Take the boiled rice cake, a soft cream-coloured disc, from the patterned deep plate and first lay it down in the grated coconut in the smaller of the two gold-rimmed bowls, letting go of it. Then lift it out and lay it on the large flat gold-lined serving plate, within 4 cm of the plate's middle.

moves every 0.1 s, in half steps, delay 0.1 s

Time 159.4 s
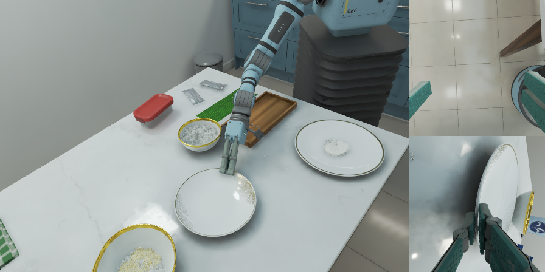C541 R493661394469556423479417449005e530628495 L683647402479595477432502573120e691620468

R492500482
hold
R498500496
hold
hold
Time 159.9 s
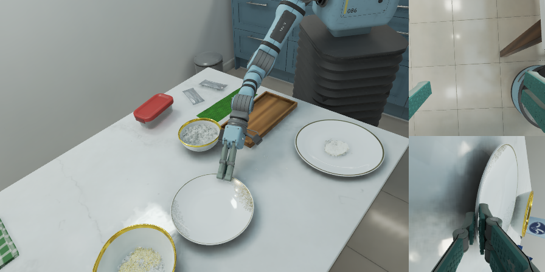C541 R491661389468555423479417449005e532625489 L683647402479595478432502573120e691620468

R500500500498500501515
hold
R500502500
R500502500
R501498502
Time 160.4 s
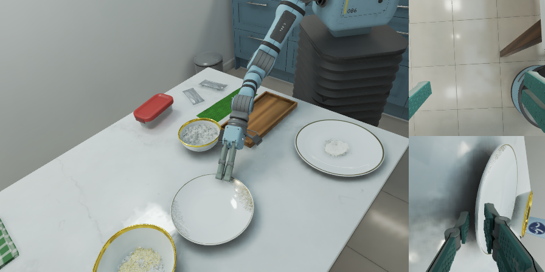C541 R491661389468555423479416449021e532625489 L683647402479595478432502573120e691620468

R504488514
R508480529
R512472536502500499500
R511466539503502497500
R504454544509510492500
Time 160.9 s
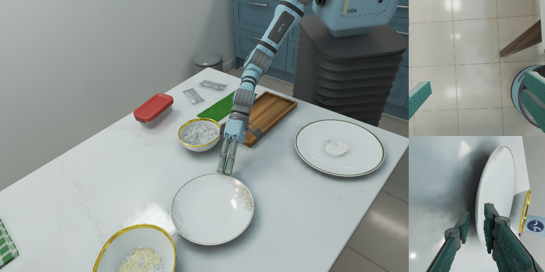C541 R492657394468555423479416449021e529627496 L683647402479595478432502573120e691620468

R498444551515518489503
R492442562518522486500
R491446574521522484504
R491462574521522482500
R491478574522526481500
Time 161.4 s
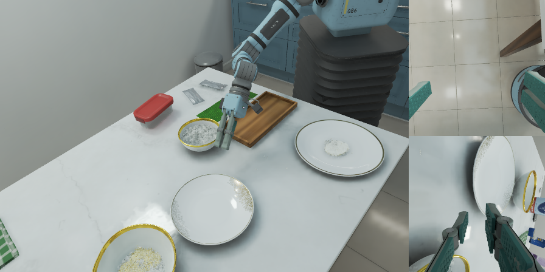C541 R492644410463567436463426444026e518620505 L683647402479595478432502573120e692620468

R493492578523526483500
R492496586525526482503
R492498591524526481500
R491498589522526481500
R492500582523524483500
